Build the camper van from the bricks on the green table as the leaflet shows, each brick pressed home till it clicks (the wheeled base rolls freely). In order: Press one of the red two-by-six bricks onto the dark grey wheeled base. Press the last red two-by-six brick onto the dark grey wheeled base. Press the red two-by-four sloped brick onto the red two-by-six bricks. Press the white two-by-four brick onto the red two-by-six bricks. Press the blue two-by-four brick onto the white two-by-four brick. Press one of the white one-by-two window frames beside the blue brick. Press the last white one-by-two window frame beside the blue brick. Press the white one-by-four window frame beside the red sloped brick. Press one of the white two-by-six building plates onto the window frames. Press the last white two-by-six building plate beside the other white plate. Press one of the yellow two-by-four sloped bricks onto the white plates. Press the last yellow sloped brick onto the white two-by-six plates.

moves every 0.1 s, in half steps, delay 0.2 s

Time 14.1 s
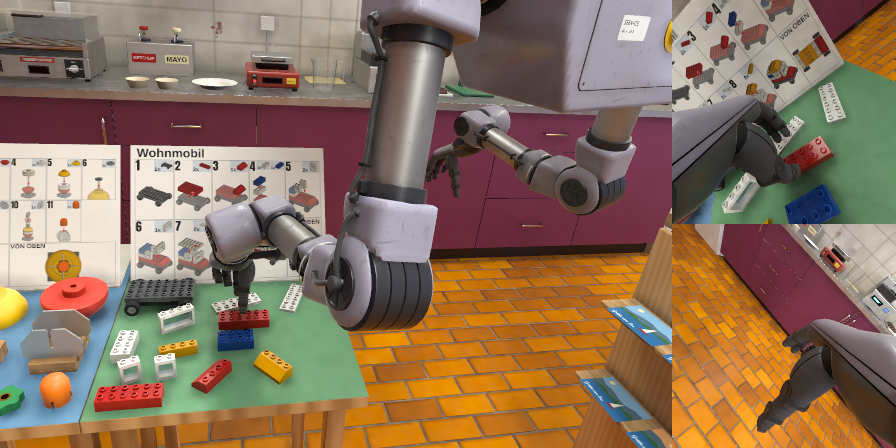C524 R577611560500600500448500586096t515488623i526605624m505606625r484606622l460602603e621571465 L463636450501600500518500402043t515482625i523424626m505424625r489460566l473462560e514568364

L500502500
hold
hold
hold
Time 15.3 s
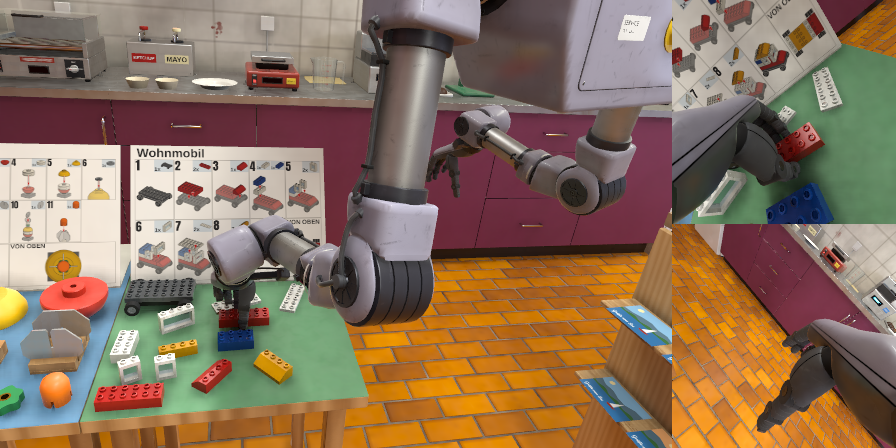C524 R577611560500600500448500586096t515488623i526605624m505606625r484606622l460602603e621571465 L463644450500600500519500402033t516480625i522432626m505431625r489460566l473462560e515569368

Li499506500m500505500
Li499507500m500506500
Li500501500m500506500
Lt500488498i500505498m500503498r500500499
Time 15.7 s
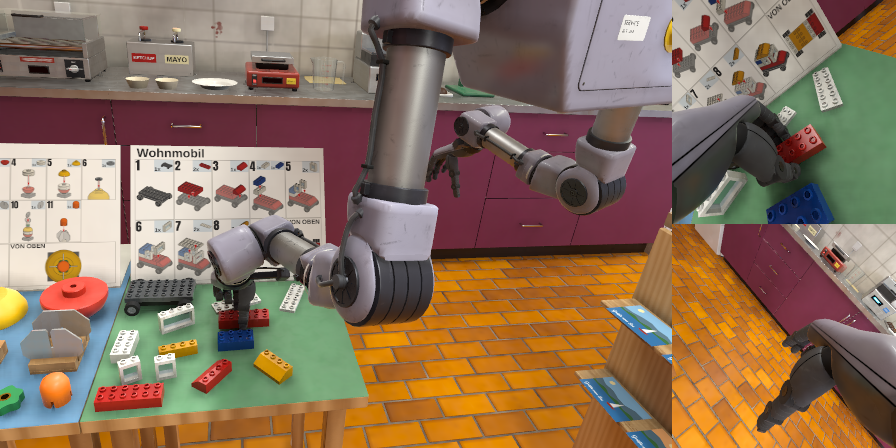C524 R577611560500600500448500586096t515488623i526605624m505606625r484606622l460602603e621571465 L463644450499600500519500402030t515482625i522438626m505437626r489460566l473462560e515569368

Lt502472493i499511495m500508495r500500497l500500498
Lt504460486i499518493m500515492
L500498500t504459484i498521492m500518491r500500497l500500497
L499484502i498522491r500500497
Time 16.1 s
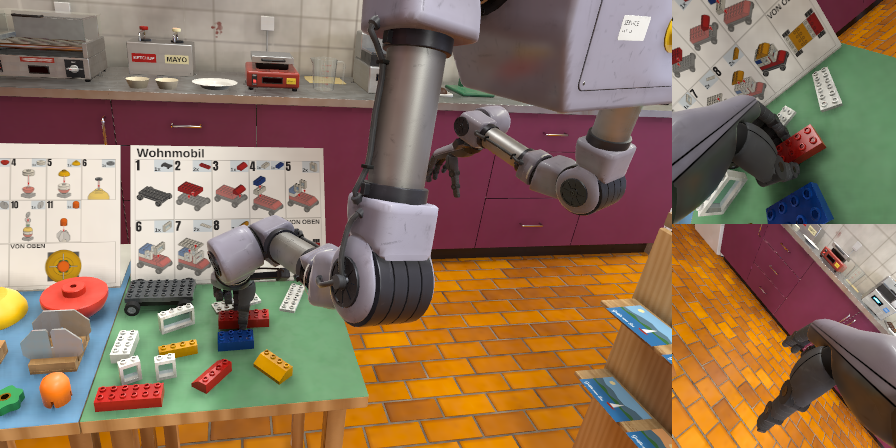C524 R577611560500600500448500586096t515488623i526605624m505606625r484606622l460602603e621571465 L463644450500600500519500402026t515479624i522438625m505438625r489460564l473462558e515569368

L495466502501500498500m500519491r500500497l500500498
L484452506t505460485r500500497l500500498
L469444510
L452444520m500519490r500499497l500500498
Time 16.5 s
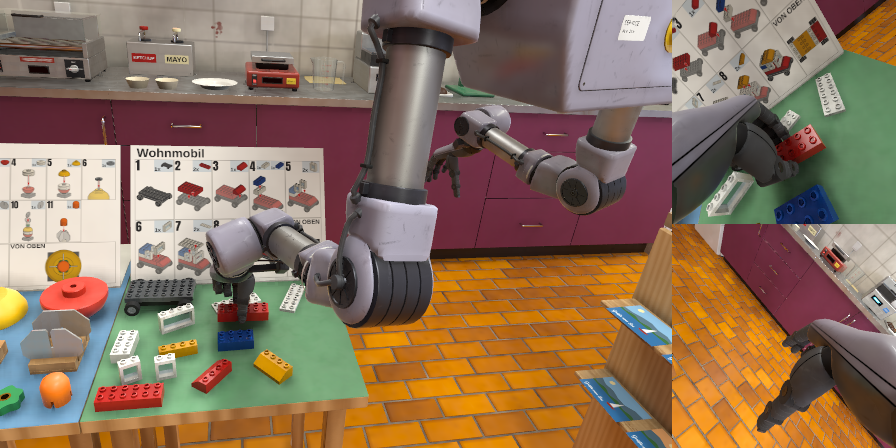C524 R577611560500600500448500586096t515488623i526605624m505606625r484606622l460602603e621571466 L462638450500600500519500402026t514478624i522438626m505438625r489460560l473462555e513568365

L436450526
L422472531t506460484r500499498l500499498
L414494534
L412506535r500499499l500499498
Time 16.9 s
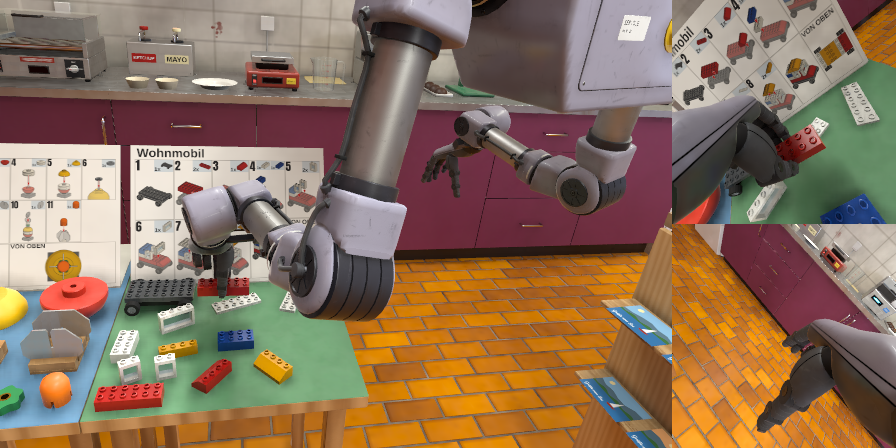C524 R577611560500600500448500586096t515488623i526605624m505606625r484606622l460602603e621571465 L448628455500600500519500402026t514478624i522438626m505438625r488459557l473462553e500567368

L407510535
L410508534
L415506532499502502500
L426504528
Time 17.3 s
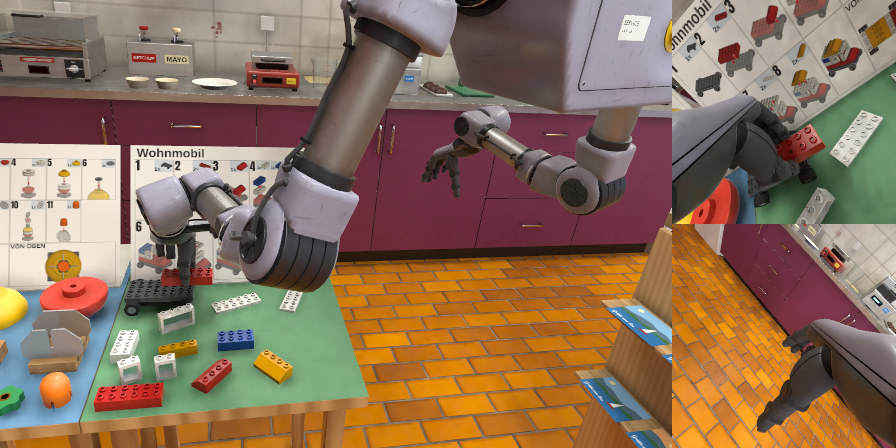C524 R577611560500600500448500586096t515488623i526605624m505606625r484606622l460602603e621571465 L429630463501600500519500402025t515478624i522438626m505438625r488458556l472461551e486565381

L439506523
L460512515
L476518509
L491512505
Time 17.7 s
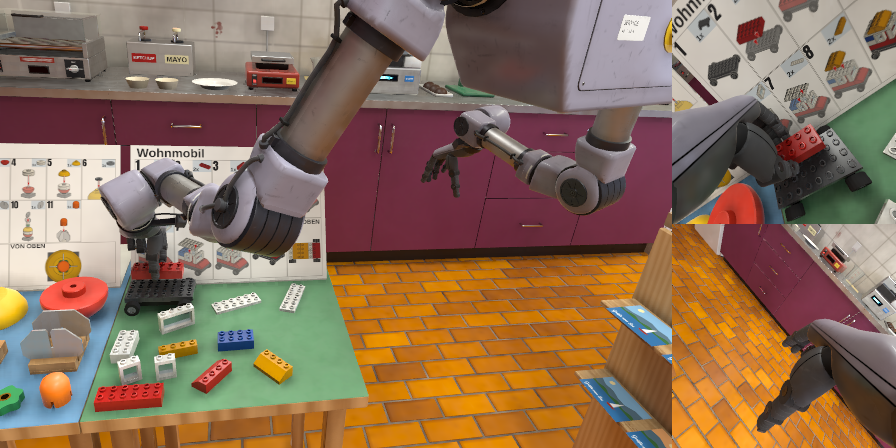C524 R577611560500600500448500586096t515488623i526605624m505606625r484606622l460602603e621571465 L415631467501600500518500402025t515478624i522438626m505438625r488458556l472461551e477562393

L497504501
hold
hold
hold
L503502493502500501500
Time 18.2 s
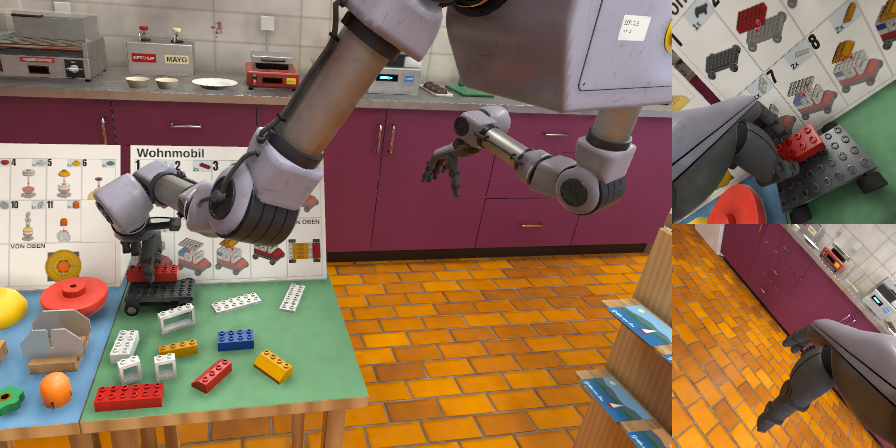C524 R577611560500600500448500586096t515488623i526605624m505606625r484606622l460602603e621571465 L414633468500600500518500402025t515478624i522438626m505438625r488458556l472461551e476562396

L504504486
L503506488
hold
L499504502
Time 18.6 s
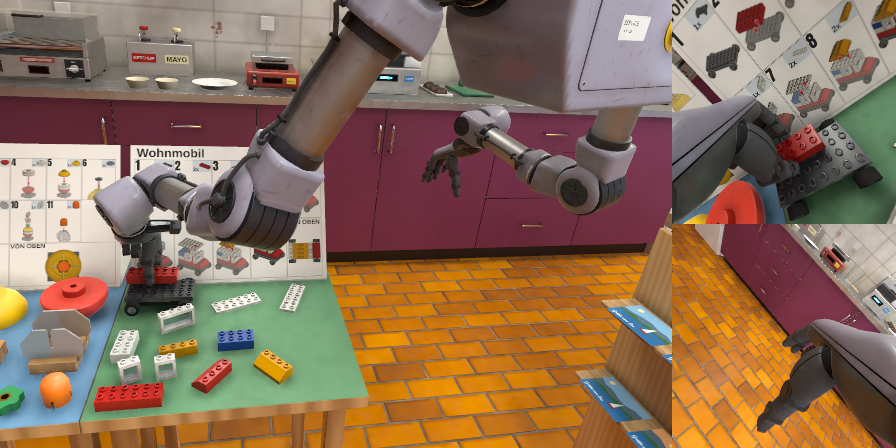C524 R577611560500600500448500586096t515488623i526605624m505606625r484606622l460602603e621571466 L415634466500600500518500402025t515478624i522438626m505438625r488458556l472461551e477562393

L500506500
L500506500
L500506500
L501504498
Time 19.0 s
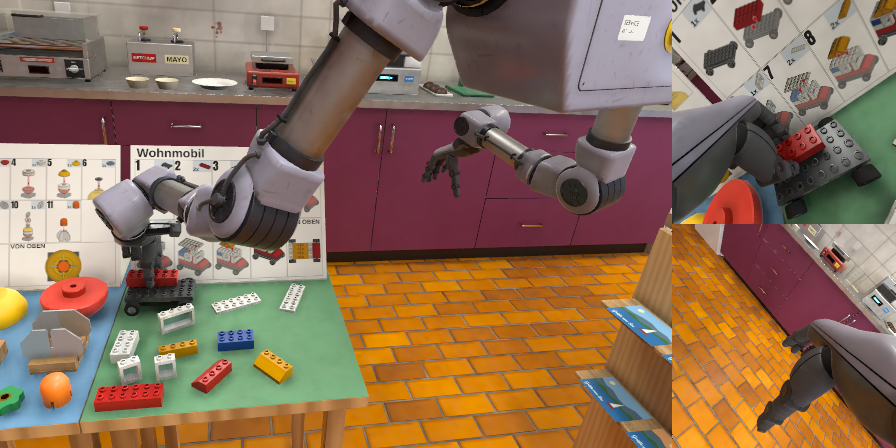C524 R577611560500600500448500586096t515488623i526605624m505606625r484606622l460602603e621571465 L415635466500600500518500402025t515478624i522438626m505438625r488458556l472461551e477562394

L502502495
hold
hold
L499502502
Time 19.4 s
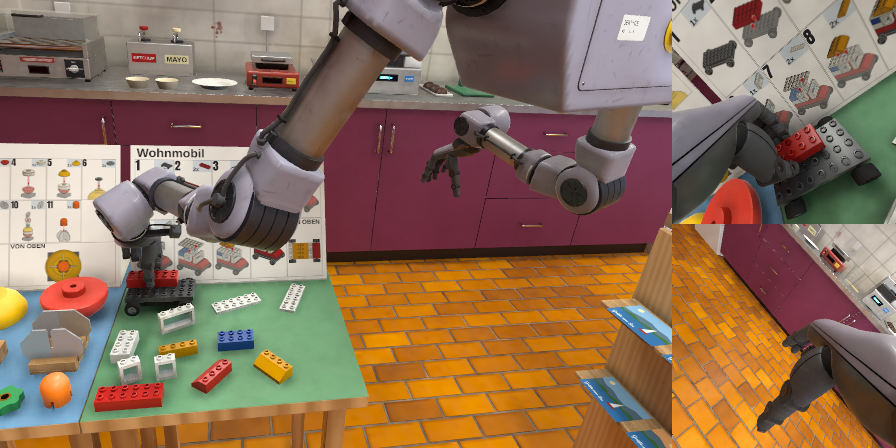C524 R577611560500600500448500586096t515488623i526605624m505606625r484606622l460602603e621571465 L415635466500600501518501402025t515478624i522438626m505438625r488458556l472461551e477562393

L499502506
L501502507
hold
L501502498
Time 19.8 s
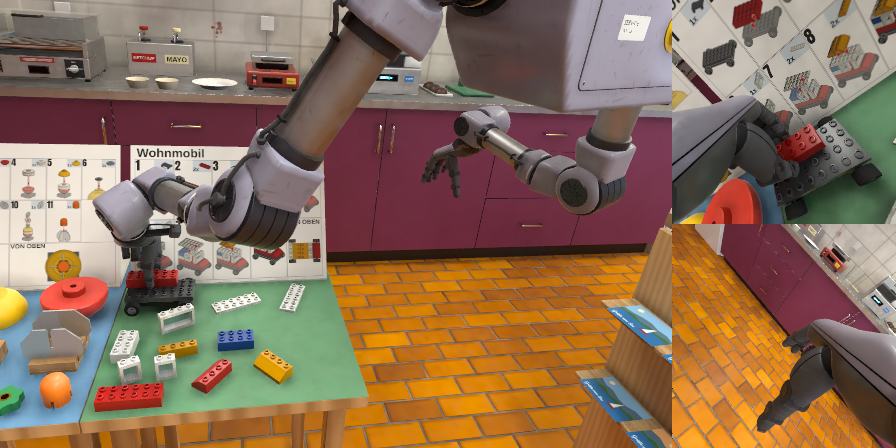C524 R577611560500600500448500586096t515488623i526605624m505606625r484606622l460602603e621571465 L415635466500600500518500402025t515478624i522438626m505438625r488458556l472461551e477562394

L502502495
L502506495
L503510497499500497500
hold
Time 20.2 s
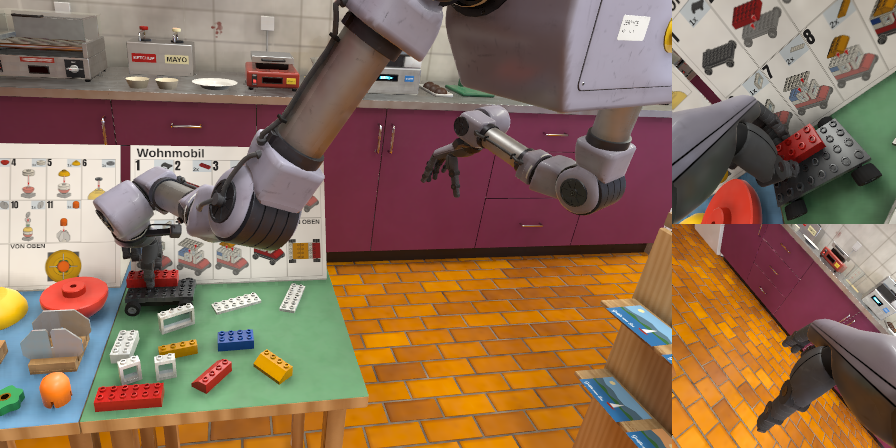C524 R577611560500600500448500586096t515488623i526605624m505606625r484606622l460602603e621571465 L415635466500600501518501402025t515478624i522438626m505438625r488458556l472461551e477562394

hold
L505508498500500500500
hold
hold
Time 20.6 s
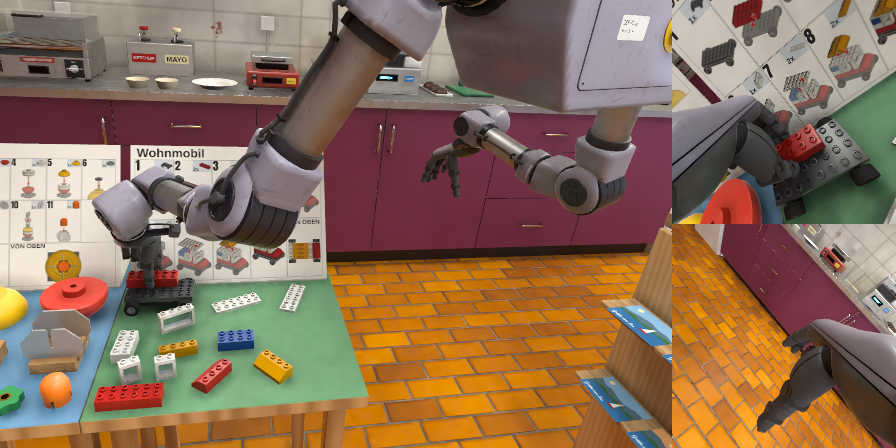C524 R577611560500600500448500586096t515488623i526605624m505606625r484606622l460602603e621571465 L415635466501600500518500402025t515478624i522438626m505438625r488458556l472461551e477562394

L503506497t505469491i499517494m500514494r500499500l500499500
L503502499t501489498i499506498m500505498r500499500
L500500500502500501500t500501500i500499500m500499500r500501500l500501500
Lr500501500l500501500
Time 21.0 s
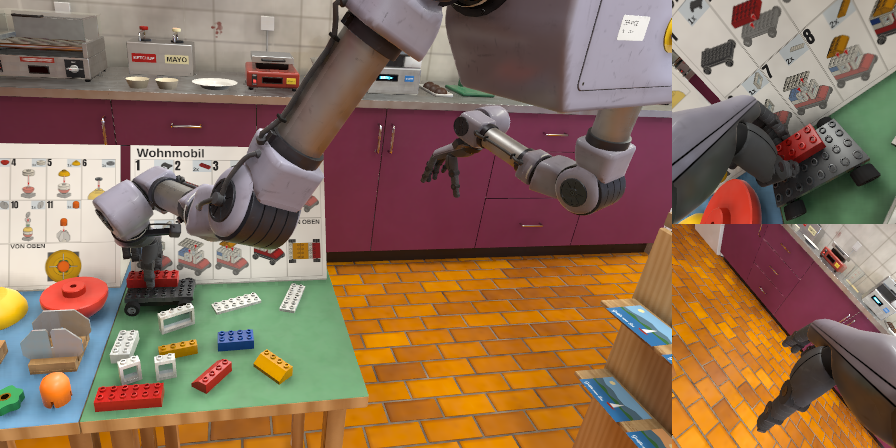C524 R577611560500600500448500586096t515488623i526605624m505606625r484606622l460602603e621572465 L415635466501600500518500402026t515479625i522438626m505438625r488457556l472460551e477562394

Li500499500
L500500500t500500499m500500499
Lt500502500i500498500m500497500
L500498500t500504500i501492500m500492500r500501503l500501502
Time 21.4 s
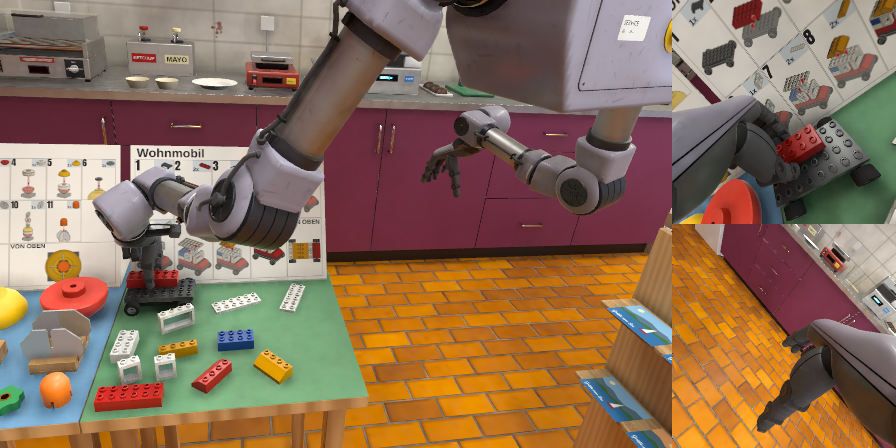C524 R577611560500600500448500586096t515488623i526605624m505606625r484606622l460602603e621571465 L415635466500600500518500402030t515481624i522436626m505436625r488458556l473461551e477562394

L500488500t500505500i501489499m500490500r500501505l500501505
L500480500t500501500i501492499m500493500r500502506l500500506
L499476502t500498500i500497500m500497500r500501506l500501505
L499478502500498500500t500498500i500498500m500498500
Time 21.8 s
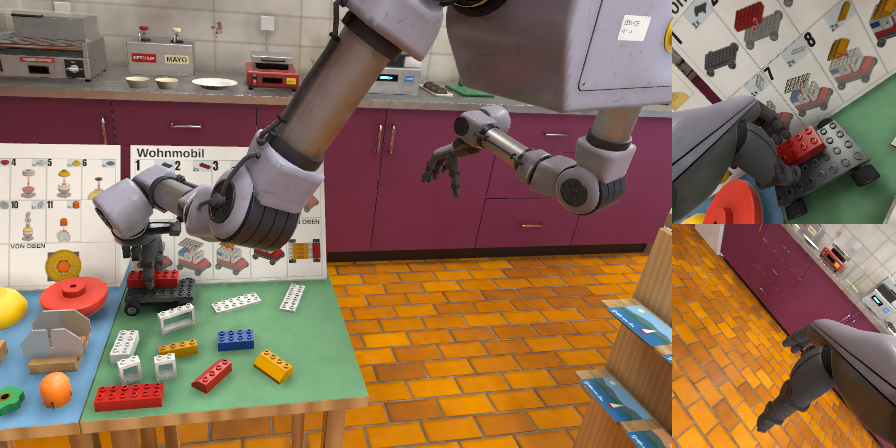C524 R577611560500600500448500586096t515488623i526605624m505606625r484606622l460602603e621571465 L415633466500600501518501402044t515485624i523426625m505426625r489460561l473462556e477562393

L502484501500484500500t500500501i500497500m500497500r500500503l500500502
L506490501500468500500t500501500i500498500
L510496502500462500500
L507500503500460500500
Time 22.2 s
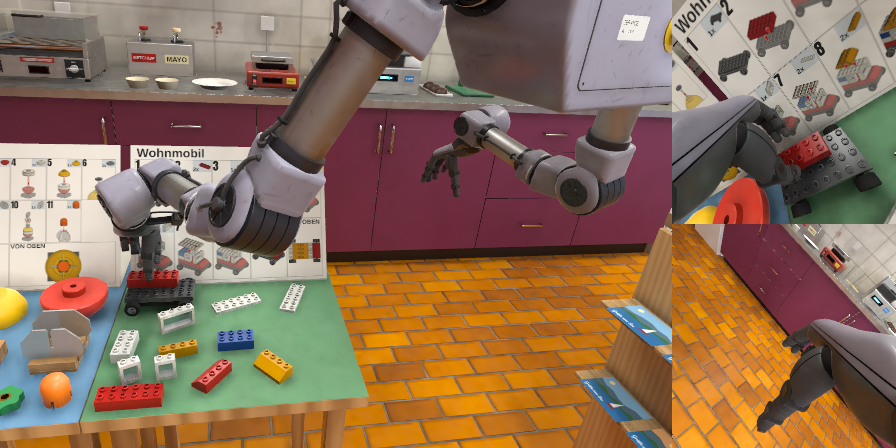C524 R577611560500600500448500586096t515488623i526605624m505606625r484606622l460602603e621571466 L415629466500600500529500404046t515484625i523423625m505423625r489460566l473462559e479563390

L505502502500460500500
L508502501500460500500
L508502501500462500500
L507500503500462500500
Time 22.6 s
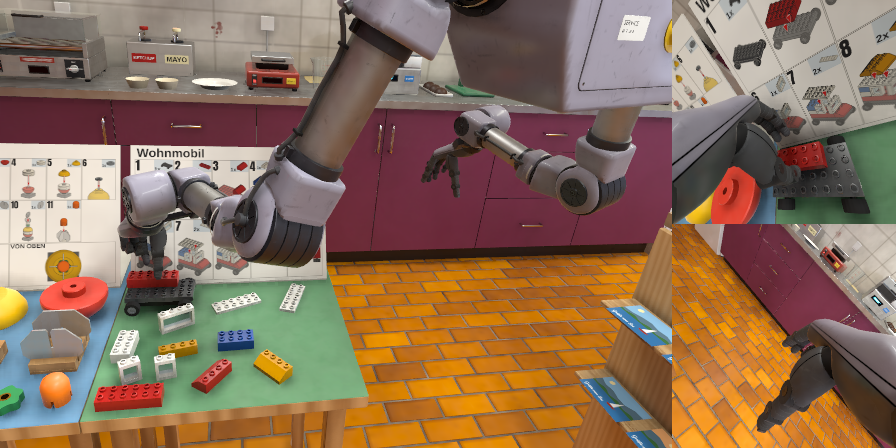C524 R577611560500600500448500586096t515488623i526605624m505606625r484606622l460602603e621571465 L417629467500600501556500417046t515484624i523423625m505423625r489460566l473462559e487566390

L505502502500460500500
L507502503500460500500
L508502501500462500500
L505502502499462502500
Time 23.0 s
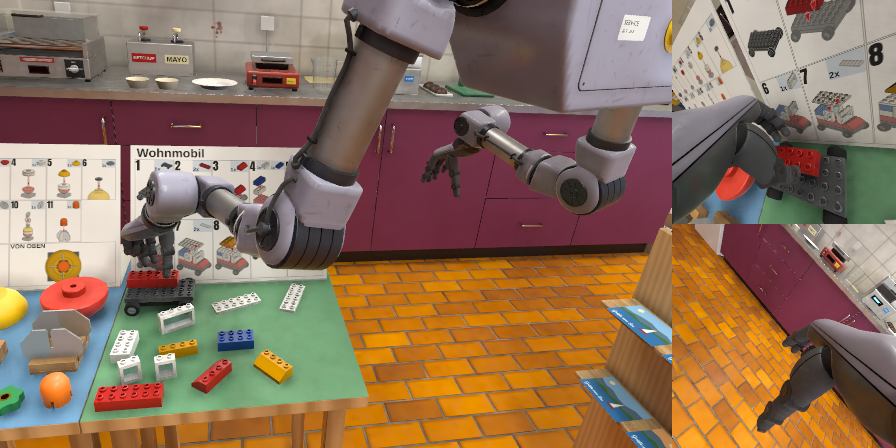C524 R577611560500600500448500586096t515488623i526605624m505606625r484606622l460602603e621571465 L418629467501600501578500438046t515484624i523423625m505423625r489460566l473462559e493569394

L505502502498460499500
L507500503498460499500
L505500502500462500500
L506502501500462500500
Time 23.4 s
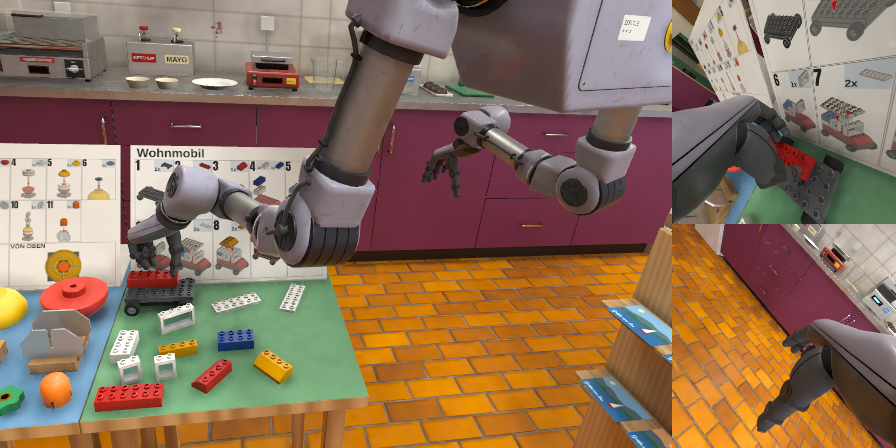C524 R577611560500600500448500586096t515488623i526605624m505606625r484606622l460602603e621571465 L419629468500600501593500463046t515484624i523423625m505423625r489460566l473462559e497570399

L506502501499460502500
L507502503500462500500
L507500503498462499500
L505500502498462499500
